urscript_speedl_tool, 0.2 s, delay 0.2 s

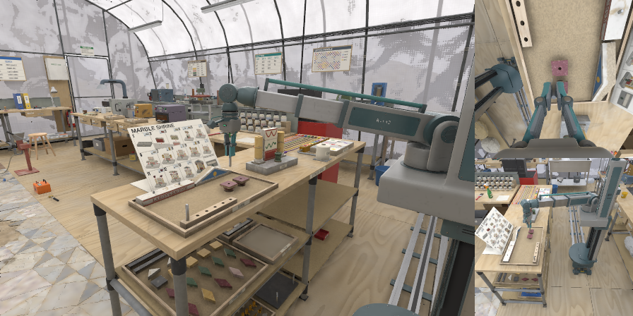R -30 251 982, 0 100 0, -74 0 68, 9. Base. Camera 1294, 0 27 96, 100 0 0

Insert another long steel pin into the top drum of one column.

speedl(in_tool([-0.219, 0.081, -0.062, -0.01, 0.00, 0.05]), a=5)
rq_move(255)
set_base([0.000, 0.000, 0.00])
